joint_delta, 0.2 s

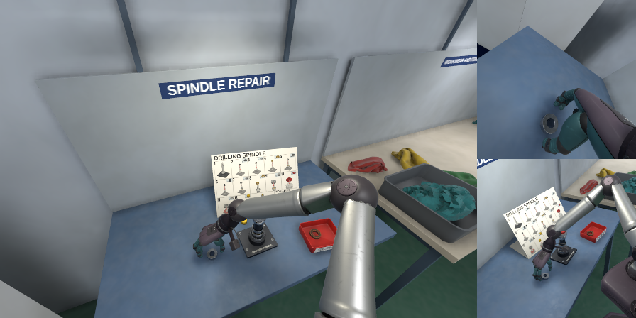R joints 15 64 58 102 -27 30 -62, 417 301 31, 0 -1 -100, -22 97 -1, 67, tips 15 6 124, 24 87 125, 7 88 125, -10 41 66, -21 40 59. Torso joints 663. Base. Camera 30 162 765, 81 7 -58, 8 -100 0

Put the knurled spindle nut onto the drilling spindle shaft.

R501504497500498497497494t500505500i500494500m500495500r500500499l500500500 B500500500
